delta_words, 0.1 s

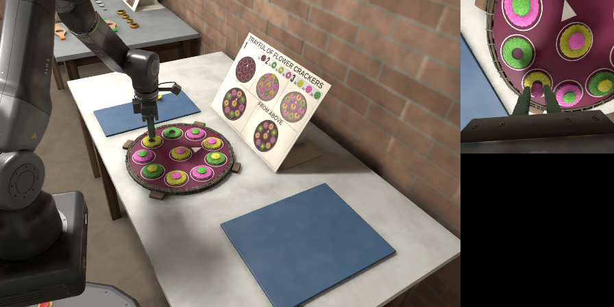R -218 680 932, 0 100 0, 25 0 -97, 24. Base. Camera 739, 3 63 77, 100 -4 0

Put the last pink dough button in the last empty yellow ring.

R down 3 close 1 B500500500
